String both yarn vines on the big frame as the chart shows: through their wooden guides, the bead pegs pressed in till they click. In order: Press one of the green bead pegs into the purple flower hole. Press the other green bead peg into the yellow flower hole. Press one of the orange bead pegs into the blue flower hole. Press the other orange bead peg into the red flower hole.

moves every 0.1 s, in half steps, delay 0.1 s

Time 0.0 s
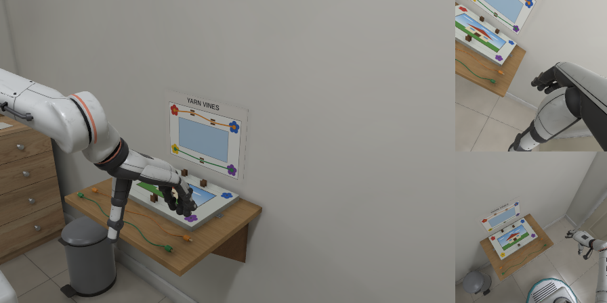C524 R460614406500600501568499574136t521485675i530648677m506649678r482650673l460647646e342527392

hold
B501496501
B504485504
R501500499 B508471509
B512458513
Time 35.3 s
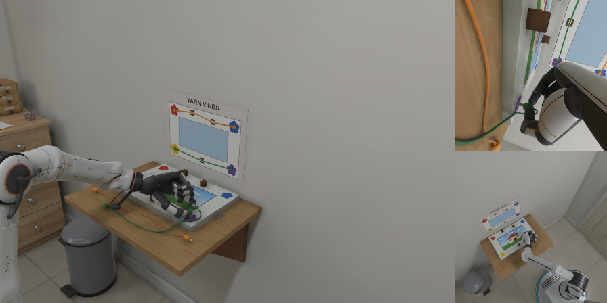C524 R476665491580545459546499589001t525549655i526581657m509563591r486560581l469558573e390586396

R500502497
R500502497r500500501
R500502500
hold
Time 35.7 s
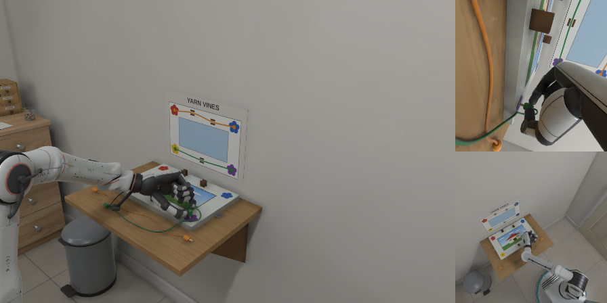C524 R476666491580545459546499589001t525549655i526581657m509563592r486560582l469558574e390586397

R501500499
R500502497
hold
R501500499
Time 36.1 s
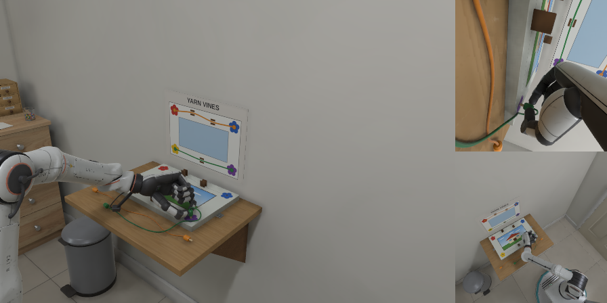C524 R476666491580545459546499589001t525549655i526581657m509563592r486560582l470558574e390586397

hold
hold
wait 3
Rt501505498i501495498m500499501l500500501
Rt501508496i502492496
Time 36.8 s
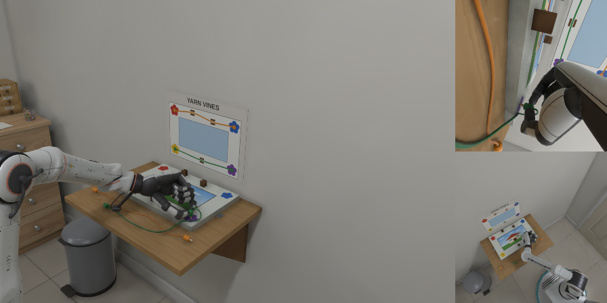C524 R476666491580545459546499589001t525549655i526581657m509563592r486560582l469558574e390586397

R500500497t501510495i502490495m500500499r500500499l500500499
Rr500501498
R499502499t501511495i502489495m500501498l500501498
R499502499m500501498r499501498
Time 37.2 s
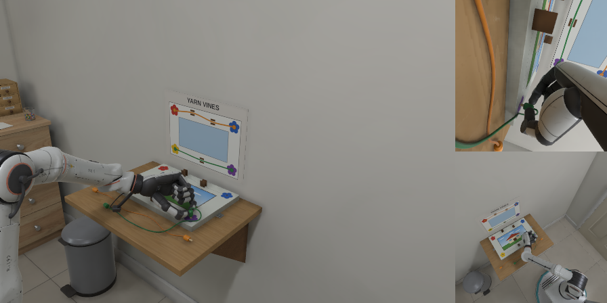C524 R476666491580545459546499589001t525550655i526581657m510563591r486561581l469558574e390586397

R500502497
R500504497
Rt501513494i501487493
R500504497t502515493i502485492
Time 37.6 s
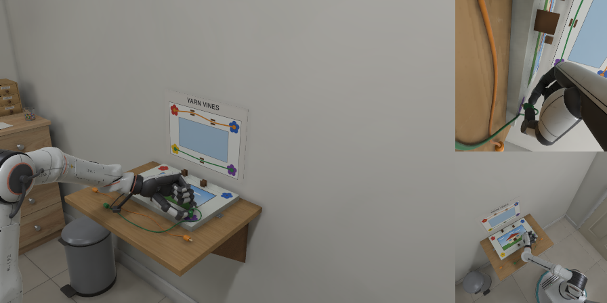C524 R476667491580545459546499589001t525550655i527581657m510564589r485561580l468559573e390586397

Rt503517491i503483490
Rt503515493i503485492m500500499l501500499
Rt503517491i503483490
Rt503520490i504481489
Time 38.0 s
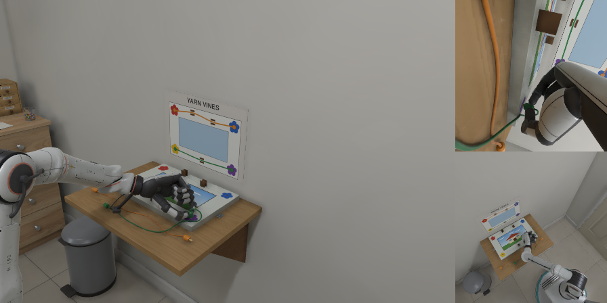C524 R476668491580545459546499589001t524550655i526581657m510564589r485561580l468559572e390587398

Rt504522489i505479487
Rt503519490i504481489
Rt501508496i501492496
Rt500499500i500501500l500500501
Rl500500501
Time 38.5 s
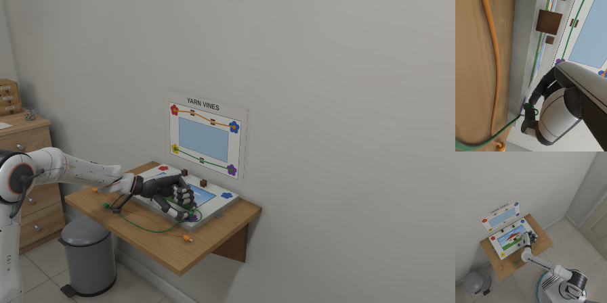C524 R476668491580545459546499589001t524550655i526581658m510564588r485561580l469559572e390587398

Rt500498500i500502500l501500500
Rt500497500i500503500l501500499
Rt500495500i499505500
Rt500498500i499505500m500499504r500499502l500499502
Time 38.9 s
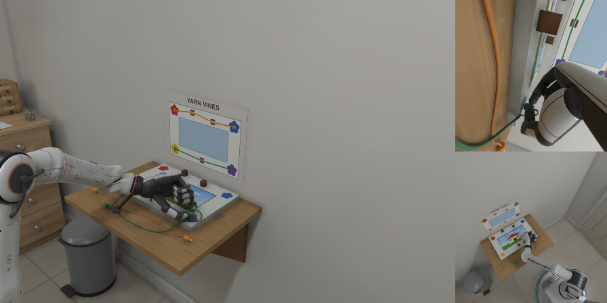C524 R476668491580545459546499589004t524548655i526583658m510564588r485561580l469559572e390587398

Ri499503499m500499508r500500505l502496504
Rt500501500i500501499m499500510r500498505l501499506
Rm499500509r501495506l501499504
R500496497m500499507r501497506l500499508
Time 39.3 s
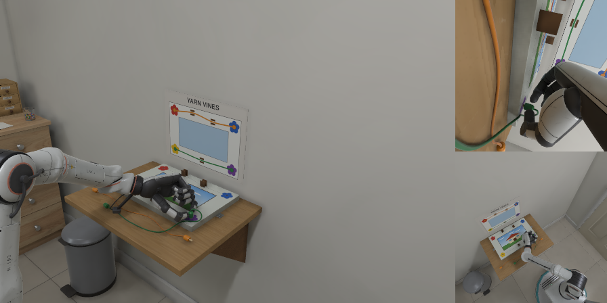C524 R476668491580545459546499589008t524546655i525588657m509563596r485560584l469556576e390587398

R500492497i500499500m500498505r500498505l501499506
R500486497m500500503r500500503l501499505
R501482499m500500503r500500503l501500502
R503480497
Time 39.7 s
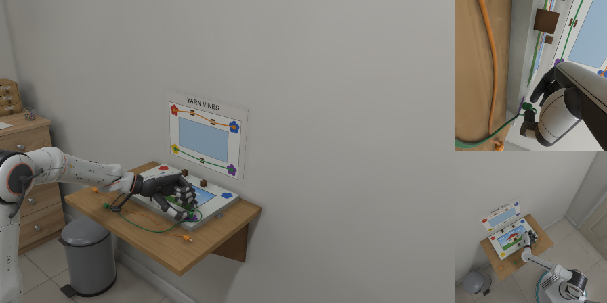C524 R476667491580545459546499589007t524546655i525588657m509561603r486556590l469556583e390586397

R502480496r500501502
R502486496
hold
hold
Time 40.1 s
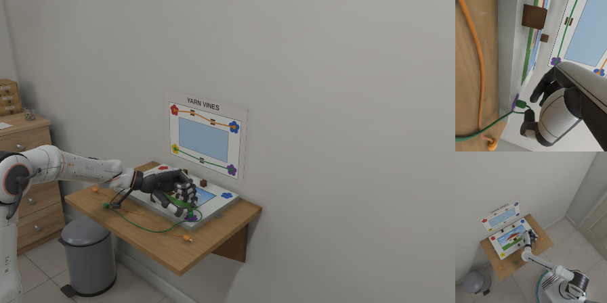C524 R477663491580545459546499589007t524546655i525587657m509561605r486557593l470556585e390586395

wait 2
R499500499t500504500i501495500
R499502499t500505500
R499502499i501495500
R499502499t500503500i500495500
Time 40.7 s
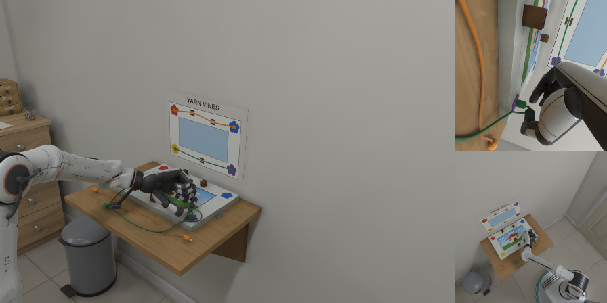C524 R476663491580545459546499589002t524549655i526584657m509561605r486557593l470556585e390586396

R500504500t500503500i500495500
R501506499t500503500i500494500
R500506497t500504500i501494500
R500508497t501503498i501496497m500500499
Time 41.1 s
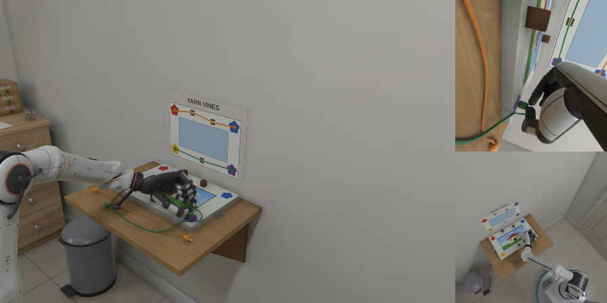C524 R476664491580545459546499589000t524552655i526579658m509561605r486557593l470556585e390586396

R500510497i501496496m500500498r500500498l500500498
R502510496m500500497r500500497l500500497
R502508496t501503499i501495498m500500497
hold
